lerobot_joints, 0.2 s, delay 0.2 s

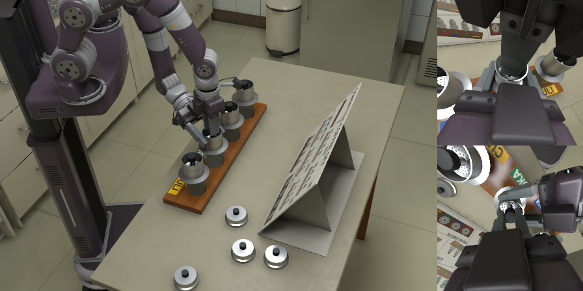R joints 5 21 36 98 -1 26 145, 415 -224 158, 0 0 -100, -51 86 0, 23. L joints -49 41 51 77 0 -54 0, 414 -223 120, 58 -68 -45, -76 -65 0, 59. Torso joints 832. Base. Camera 483 -1380 1137, -3 74 -67, 100 -2 -7
{"right_j1.pos": 5.3, "right_j2.pos": 20.6, "right_j3.pos": 36.1, "right_j4.pos": 97.7, "right_j5.pos": -0.8, "right_j6.pos": 25.7, "right_j7.pos": 145.0, "right_grip.pos": 25, "left_j1.pos": -49.2, "left_j2.pos": 41.5, "left_j3.pos": 51.4, "left_j4.pos": 77.4, "left_j5.pos": -0.5, "left_j6.pos": -53.9, "left_j7.pos": -0.1, "left_grip.pos": 63, "t1.pos": 831.6, "forward.pos": 0.0, "left.pos": 0.0, "turn_left.pos": 0.0}

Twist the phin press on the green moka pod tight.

{"right_j1.pos": 5.3, "right_j2.pos": 20.5, "right_j3.pos": 36.2, "right_j4.pos": 97.8, "right_j5.pos": -0.7, "right_j6.pos": 25.7, "right_j7.pos": 147.9, "right_grip.pos": 13, "left_j1.pos": -49.3, "left_j2.pos": 41.5, "left_j3.pos": 51.4, "left_j4.pos": 77.3, "left_j5.pos": 0.0, "left_j6.pos": -53.9, "left_j7.pos": -0.1, "left_grip.pos": 54, "t1.pos": 831.6, "forward.pos": 0.0, "left.pos": 0.0, "turn_left.pos": 0.0}
